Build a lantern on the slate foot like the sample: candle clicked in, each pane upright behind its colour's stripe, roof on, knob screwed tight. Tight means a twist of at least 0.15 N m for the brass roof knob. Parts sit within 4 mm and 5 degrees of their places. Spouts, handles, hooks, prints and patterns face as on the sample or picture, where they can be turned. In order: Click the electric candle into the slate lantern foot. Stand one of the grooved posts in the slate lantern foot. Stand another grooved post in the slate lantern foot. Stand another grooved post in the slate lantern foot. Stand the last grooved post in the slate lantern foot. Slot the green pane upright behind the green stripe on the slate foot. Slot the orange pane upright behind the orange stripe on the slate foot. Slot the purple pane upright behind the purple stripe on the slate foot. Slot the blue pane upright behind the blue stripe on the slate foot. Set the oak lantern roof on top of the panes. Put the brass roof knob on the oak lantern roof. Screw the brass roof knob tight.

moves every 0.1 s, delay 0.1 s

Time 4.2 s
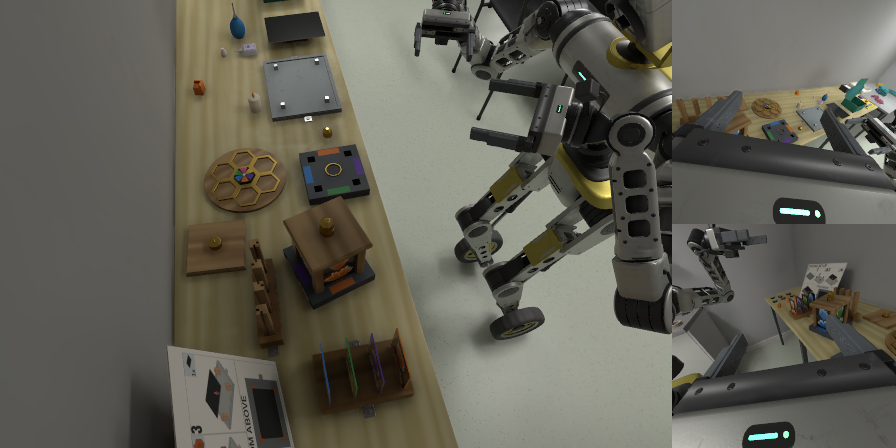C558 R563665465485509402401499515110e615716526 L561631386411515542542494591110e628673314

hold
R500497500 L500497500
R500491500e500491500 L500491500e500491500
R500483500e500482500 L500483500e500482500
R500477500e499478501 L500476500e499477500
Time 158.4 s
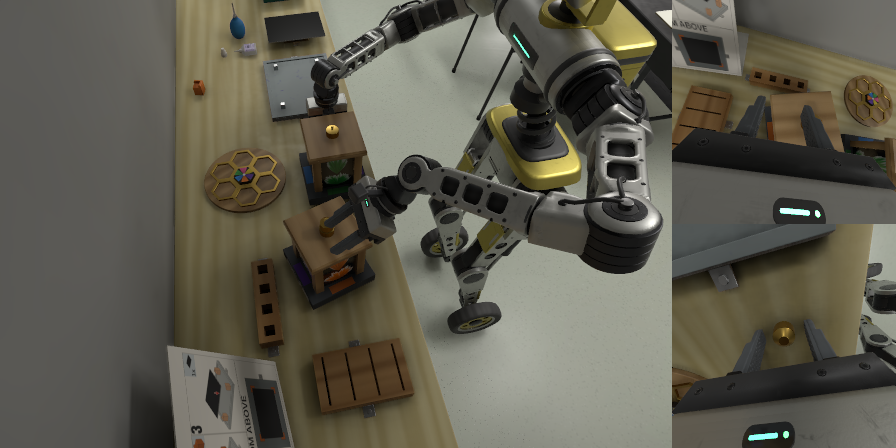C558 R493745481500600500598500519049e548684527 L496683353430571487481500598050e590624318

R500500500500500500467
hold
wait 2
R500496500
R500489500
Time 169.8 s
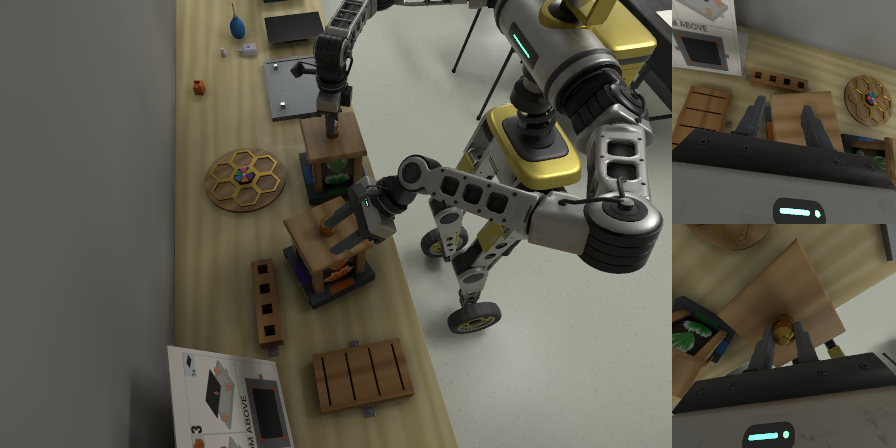C558 R497697440500600500540500592028e525648507 L496683353430571487481500598050e590624318

R500500500500554500500
R500500500500554500500
R500500500500552500500
R500500500500544500500
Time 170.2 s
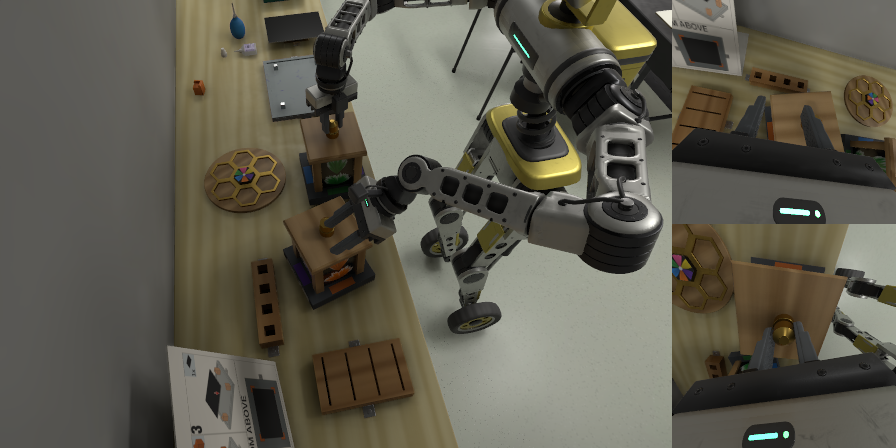C558 R497697440500600500593500536028e525650507 L496683353430571487481500598050e590624318

R500500500500534500500
R500500500500519500500
hold
R500500500500501500500
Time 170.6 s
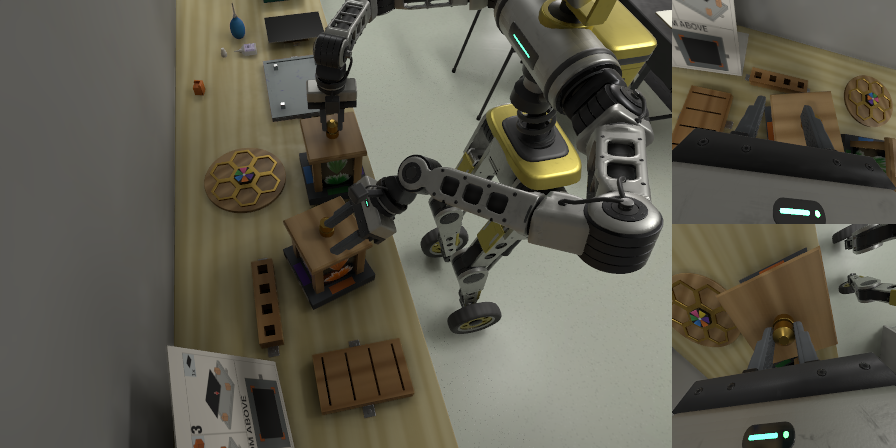C558 R497697440500600500600500504028e525651506 L496683353430571487481500598050e590624318

hold
hold
R500500500500486500509
R500500500500471500500
R500500500500459500500
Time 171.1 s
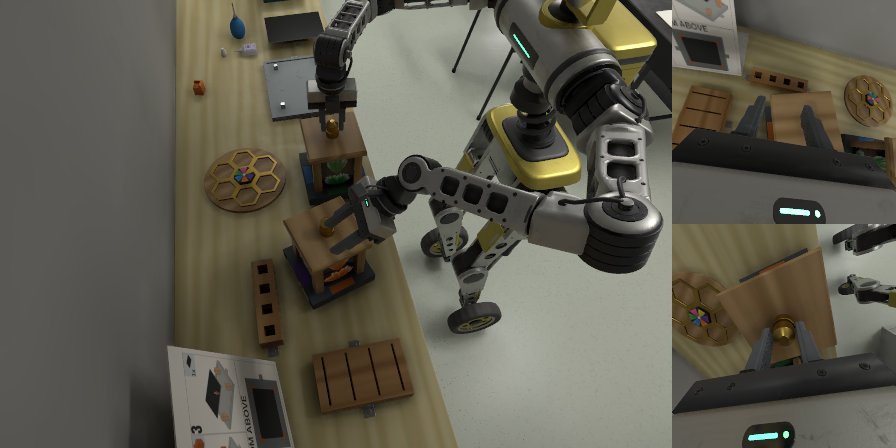C558 R497697440500600500598500518037e525650506 L496683353430571487481500598050e590624318

R500500500500451500500
R500500501500448500500
R500500500500447500500
R500500500500446500500
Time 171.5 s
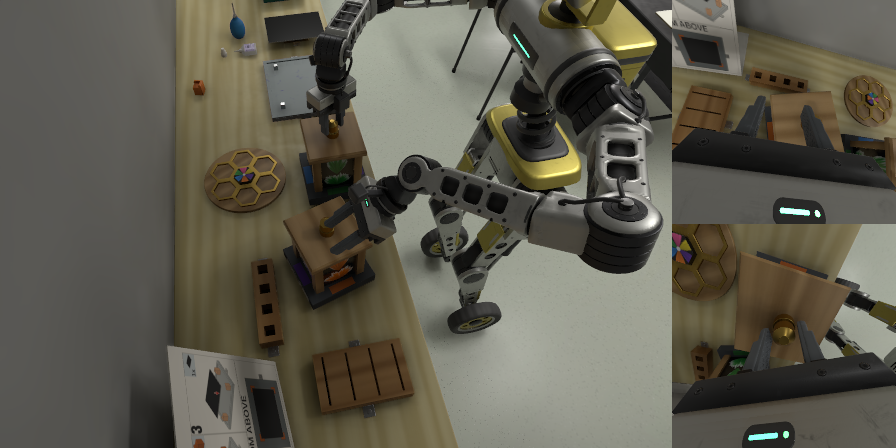C558 R497697441500600500562500579037e525649507 L496683353430571487481500598050e590624318

R500500500500446500500
R500500500500447500500
R500500500500447500500
R499500500500447500500
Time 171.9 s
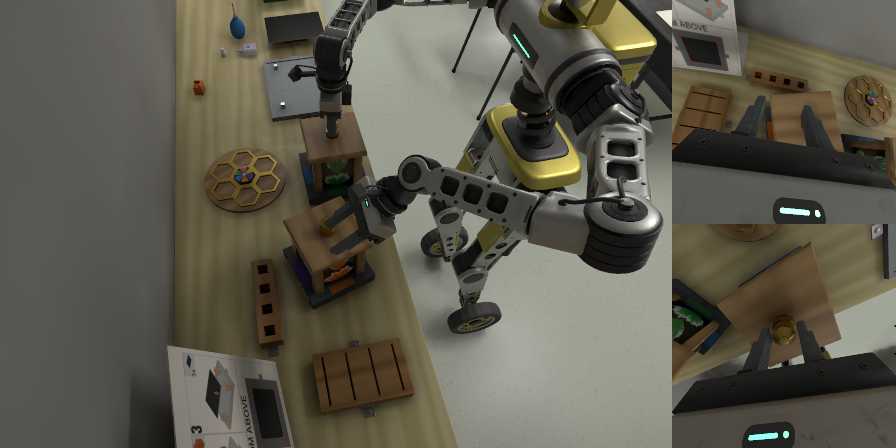C558 R497697440500600500476500597037e525647507 L496683353430571487481500598050e590624318

R499500500500446500500
R500500500500446500500
R500500500500447500500
R500500500500447500500
